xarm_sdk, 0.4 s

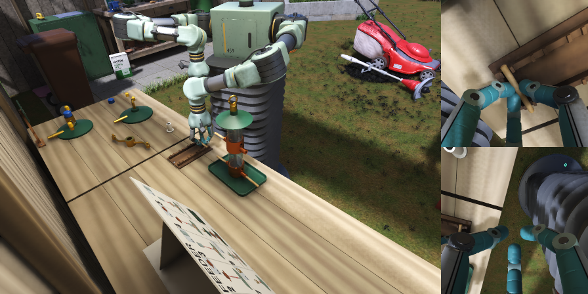R 298 -98 160, 0 0 -100, -84 54 0, 18, tips 0 -17 147, 15 9 147, -14 8 146. L 455 -15 28, 0 0 -100, 94 -35 0, 4, tips 0 15 146, 6 -4 146, -6 -5 145. Base. Camera 1158 498 663, -68 -41 -61, -47 88 -7
right.set_servo_cartesian([298.5, -98.2, 160.0, 179.9, 0.1, -123.0])
right.set_gripper_position(109)
right.move_thumb(0.0, -17.4, 146.9)
right.move_index(14.8, 8.8, 146.6)
right.move_middle(-14.5, 8.5, 146.3)
left.set_servo_cartesian([454.6, -14.7, 28.3, 179.9, -0.1, 69.8])
left.set_gripper_position(24)
left.move_thumb(0.0, 14.9, 146.1)
left.move_index(5.9, -4.2, 145.7)
left.move_middle(-6.3, -4.6, 145.1)
base.move(0.0, 0.0, 0.0)

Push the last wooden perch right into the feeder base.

right.set_servo_cartesian([298.6, -98.3, 160.0, 180.0, 0.1, -123.0])
right.set_gripper_position(110)
right.move_index(14.3, 8.6, 146.9)
right.move_middle(-13.8, 8.3, 146.2)
left.set_servo_cartesian([434.1, 7.2, 78.3, 174.8, 0.3, 69.8])
left.set_gripper_position(0)
left.move_thumb(0.0, 6.8, 142.3)
left.move_index(-1.9, 2.1, 140.6)
left.move_middle(1.5, 1.1, 140.3)
base.move(0.1, 0.1, 0.0)
